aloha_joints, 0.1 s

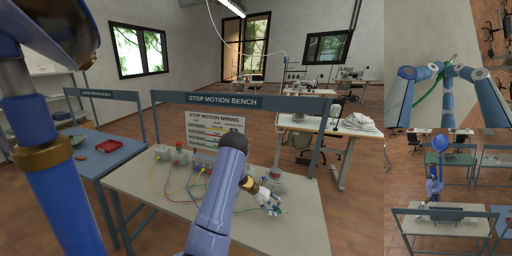R joints 3 47 3 103 103 -49 19, 568 -188 915, 17 -72 -67, -77 -52 37, 7, tips 0 -15 145, 3 1 140, -13 8 145. Torso joints 581. Base. Camera -153 -104 1604, 84 40 -37, 42 -91 -5
[0.051, 0.817, 0.046, 1.793, 1.798, -0.861, 0.331, 0.05, 0.000, -0.015, 0.145, 0.003, 0.001, 0.140, -0.013, 0.008, 0.145, 0.581, 0.000, 0.000, 0.000]

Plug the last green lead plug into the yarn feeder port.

[0.040, 0.767, 0.016, 1.889, 1.628, -0.761, 0.378, 0.00, -0.001, 0.001, 0.136, 0.001, 0.000, 0.139, 0.004, -0.009, 0.131, 0.581, 0.000, 0.000, 0.000]
